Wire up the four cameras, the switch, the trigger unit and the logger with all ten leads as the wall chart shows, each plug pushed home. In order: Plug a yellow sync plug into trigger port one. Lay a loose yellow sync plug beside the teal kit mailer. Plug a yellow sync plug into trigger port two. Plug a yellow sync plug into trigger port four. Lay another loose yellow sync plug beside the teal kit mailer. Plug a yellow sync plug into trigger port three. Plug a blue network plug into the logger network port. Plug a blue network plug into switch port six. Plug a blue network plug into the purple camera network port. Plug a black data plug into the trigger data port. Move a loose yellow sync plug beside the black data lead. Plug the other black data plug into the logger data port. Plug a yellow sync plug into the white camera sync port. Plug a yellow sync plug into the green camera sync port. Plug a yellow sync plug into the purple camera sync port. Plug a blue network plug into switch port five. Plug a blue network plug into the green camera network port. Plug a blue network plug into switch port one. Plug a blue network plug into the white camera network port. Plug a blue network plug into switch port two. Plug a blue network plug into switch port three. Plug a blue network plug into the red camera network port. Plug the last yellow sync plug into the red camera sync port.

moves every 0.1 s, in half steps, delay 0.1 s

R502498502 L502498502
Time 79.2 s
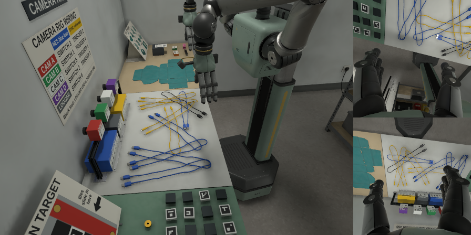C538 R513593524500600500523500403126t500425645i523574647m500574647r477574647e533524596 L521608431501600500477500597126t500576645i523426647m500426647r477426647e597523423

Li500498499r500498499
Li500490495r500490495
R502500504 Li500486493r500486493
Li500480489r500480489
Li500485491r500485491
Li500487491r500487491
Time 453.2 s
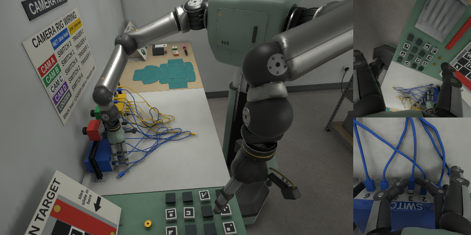C538 R423688428501600499523499403011t500485644i523585642m500513646r477579645e440580492 L535615321500600500410500457126t500576645i523399631m500426646r477397629e599522356

R492498501
R490500501
hold
hold
hold
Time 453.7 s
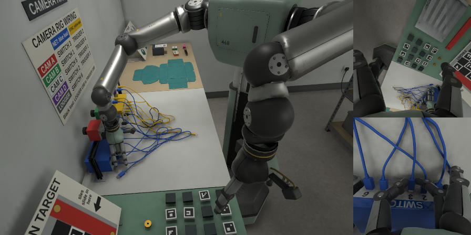C538 R422688428501600499523499403011t500485644i523585642m500513646r477579645e440580491 L535615321500600500410500456126t500576645i523399631m500426646r477397629e599522356

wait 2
Rt500517493i500501499m500475487
Rt500524488m500465479
R492498501t500525487i500500499m500464477
R490498499i500498501
R486498500i500496502m500463477
R482498500i500495503r500499500
R478498501
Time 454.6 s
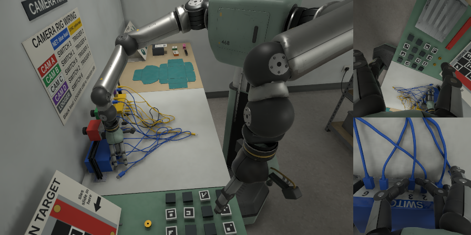C538 R422688428501600499524499403010t500485644i523584643m500513646r477579645e440580490 L535615321500600500410500456126t500576645i523399631m500426646r477397629e599522356

R476498499e500490486
R476498499e500492488
hold
hold
hold
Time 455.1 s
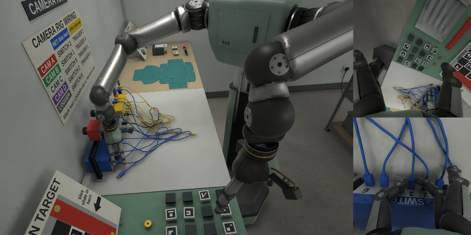C538 R420687428501600499524499403009t500485644i523580645m500512646r477578644e440579490 L535615321500600500410500456126t500576645i523399631m500426646r477397629e599522356

hold
hold
hold
R492500499
R496500499t500519491m500471484
R498500500t500507498m500489496
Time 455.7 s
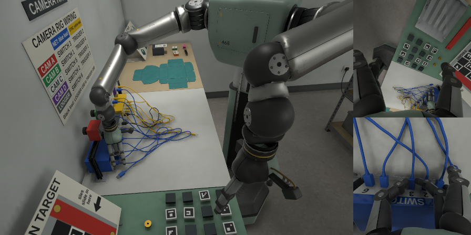C538 R420688428501600499523499403009t500485644i523580645m500512646r477578644e440579490 L535615321500600500410500456126t500576645i523399631m500426646r477397629e599522356

R500500500t500499500m500500501
Rm500501500
R500496500t500501499m500499499
R508482501m500500499
R518464500t500500499i500501499m500501500r500502499
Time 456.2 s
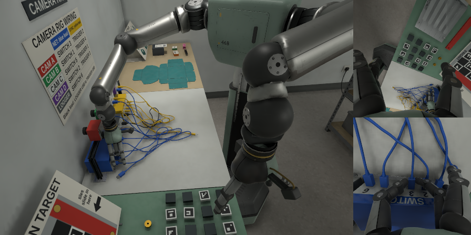C538 R420687428501600499523499403013t500483644i523580645m500514646r477578645e440579490 L535615321500600500410500457126t500576645i523399631m500426646r477397629e599522356

R535456494500496500500t500496500m500505500
R547456488500490500500t500492501i500512493m500509501r500511494
R536472485500480500500i500515491r500514492
R516488486500470500500i500515491r500517490
R504496481500464500500i500512491r500513491
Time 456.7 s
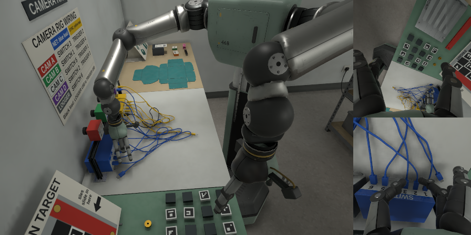C538 R428678425501600499534498406026t500477645i523591638m500521647r477590638e438575493 L535615321500600500410500456126t500576645i523399631m500426646r477397629e599522356

R499498478500464500500i500508493r500509493
R499498476500464502500i500505495
R499498476500464502500i500503497r500503497
R501496474500464500500
R501496474500464500500
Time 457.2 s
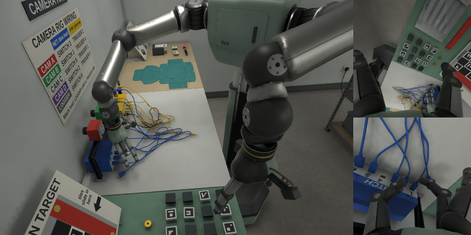C538 R428678419501600499564499423029t500476645i523602630m500522647r477601630e440574486 L535615321500600500410500457126t500576645i523399631m500426646r477397629e599522356

R499498476500464500500
R499498474500464500500r500501500
R499498476500464502500e515490458
R500500480500464502500
R500500484500464500500
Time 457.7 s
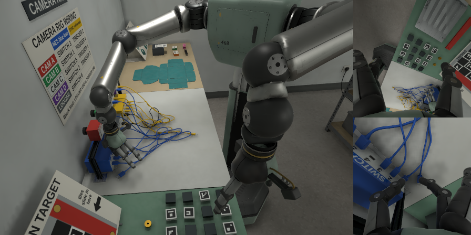C538 R427678411501600500586500449029t500476645i523602629m500522647r477603629e443572476 L535615321500600500410500457126t500576645i523399631m500426646r477397629e599522356

R500502484500464500500
R499504476500464502500
R498508468500466502500
R500510468498470500500
R501510476498474500500
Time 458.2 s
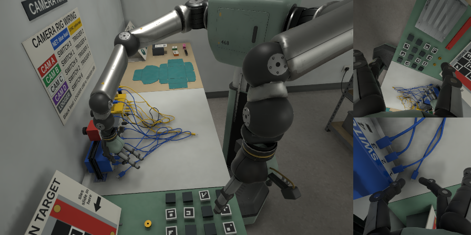C538 R426680404500600500598500480029t500476645i523602629m500522647r477603629e447572467 L535615321500600500410500457126t500576645i523399631m500426646r477397629e599521356

R500508486500478500500
R501504492500484500500
hold
hold
hold
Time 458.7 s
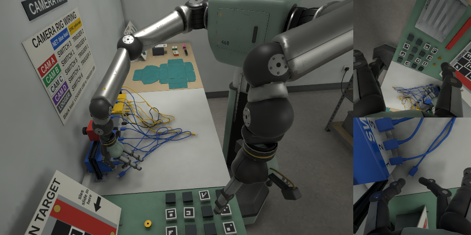C538 R426682401501600500600499494029t500476645i523602629m500522647r477603629e451573461 L535615321500600500410500457126t500576645i523399631m500426646r477397629e599521356

hold
hold
R502518504502500502500
R504534503504500501500
R506538501504500501500
R504532501504500501500
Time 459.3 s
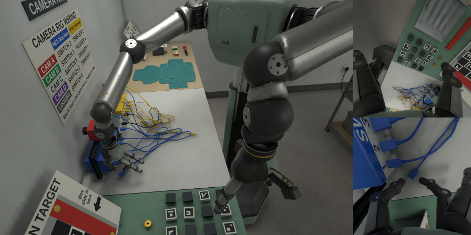C538 R426686401500600502600500494029t500476645i523602629m500522647r477603629e453576459 L535615321500600500410500456126t500576645i523399631m500426646r477397629e599521356

R504526503
R504520503
R503518506
R503516506
R502508504
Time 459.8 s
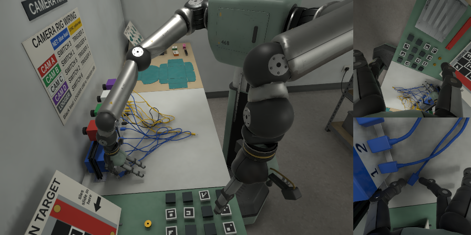C538 R426694401500600504600501494029t500476645i523602629m500522647r477603629e459582454 L535615321500600500410500457126t500576645i523399631m500426646r477397629e599521356

hold
Rt500499500m500501500
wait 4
R502498504t500500501m500500501
Rt500504500m500496500
hold
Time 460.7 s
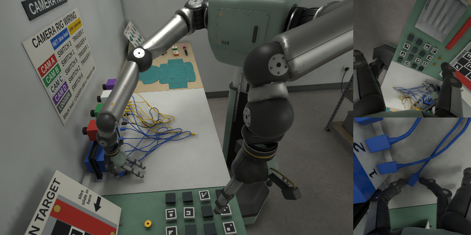C538 R426694400499600504600501494029t500476645i523602629m500523646r477603629e460583453 L535615321500600500410500457126t500576645i523399631m500426646r477397629e599521356

Rt500505500m500495500
Rt500505500m500495500
hold
Rt500505500m500495500
Rt500503499m500495498
